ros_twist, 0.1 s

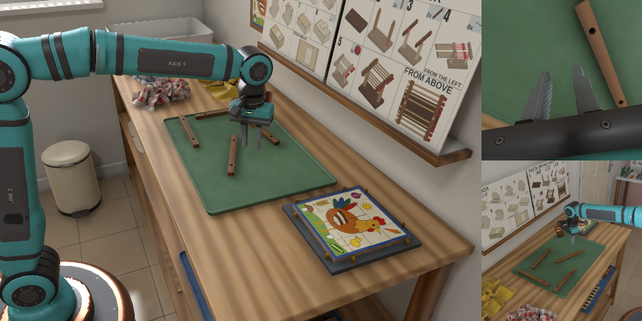R 670 -204 81, 0 -1 -100, -58 82 0, 26. Camera 70 -945 646, 51 67 -55, 80 -61 0

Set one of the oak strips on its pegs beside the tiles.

twist: {linear: {x: -0.016, y: 0.149, z: -0.064}, angular: {x: -0.01, y: -0.09, z: 0.51}}
gripper: {position: 0.026}
